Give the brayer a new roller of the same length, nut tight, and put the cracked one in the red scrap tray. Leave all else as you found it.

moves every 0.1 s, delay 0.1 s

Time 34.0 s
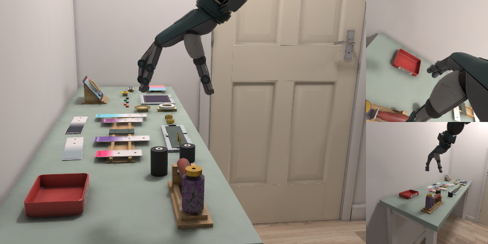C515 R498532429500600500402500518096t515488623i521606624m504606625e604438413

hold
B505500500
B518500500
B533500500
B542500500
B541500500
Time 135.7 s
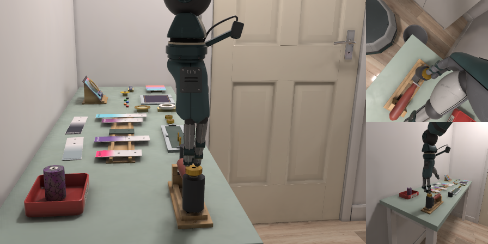C515 R505551421491580560512560421095t515492624i521602625m504602625e577444403

R488500493500441500500
R490501490500441500500
R492502489500446500500
R495506493500466500500
R499509499500492500500
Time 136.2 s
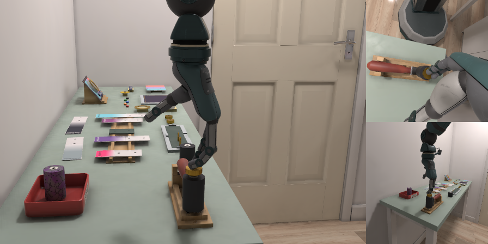C515 R497552415444580522574560470095t515492624i521602625m504602625e577444401

R503507505500523500500
R505507510500547500500
R508506511500557501500i500505499
R510506510500560501500m500503500
R512506508500561501500i500507498m500504500
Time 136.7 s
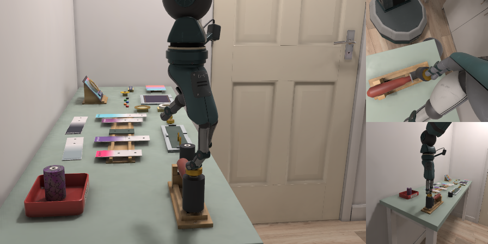C515 R502553419469580551542560432091t515492624i521597627m504599625e576445402

R514506505500560501500i500508498
R514506501500560501500i501509497m500504500
R514506498500561500500i501511497m500505500
R513506495500561500500
R512506492500560500500i500512496
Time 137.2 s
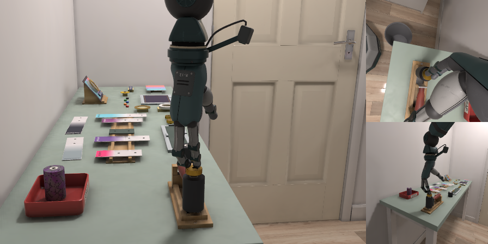C515 R511553419532580551457560433092t515492624i521597627m504600625e576445404

R509506489500560500500i500513496m499505500
R506506487500560499500i500513495m499506500
R504506485499560499500i500514495
R501506485499560499500i501514495
R497506486499561498500m500506500
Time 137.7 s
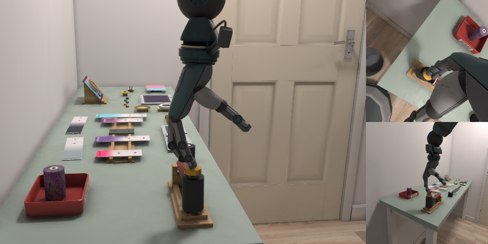C515 R515553411558581494419558509093t515492624i520600626m504601625e579442404

R494507487499561498500i501513495m500506500
R491507489499560498500
R489507490499560498500i501512496m500507500
R487507493499560498500
R486507496499561498500i502510497
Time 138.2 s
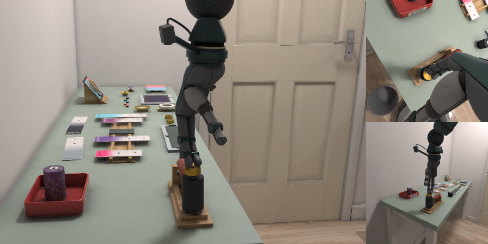C515 R509552403519580444472559575095t515492624i520603625m503601625e581441403

R486508500499561498500
R486508503499560498500
R486508506499560499500
R487508508500560499500m501506499
R490508511500560499500i502509496
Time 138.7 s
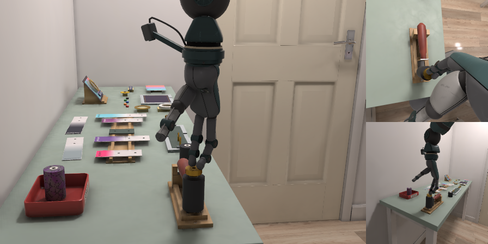C515 R500552405457580457556560557096t515492624i521603625m504603625e580441401

R493508512500556500500i502508497
R497508508500536501500
Rm501504500
R499508501i501508497
Ri500508497
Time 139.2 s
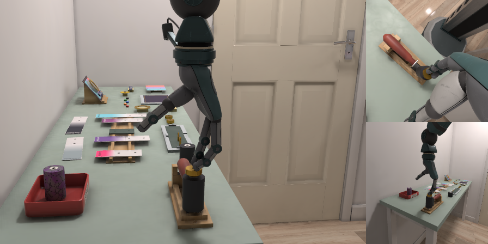C515 R497552410441580491580559512096t515492624i522603625m504603625e578443401

R499507501i500507497
R500502501m500503500
R500498500500497502500i500507498
R502497495500476502500i500504499
R505498490500454501500m500500501
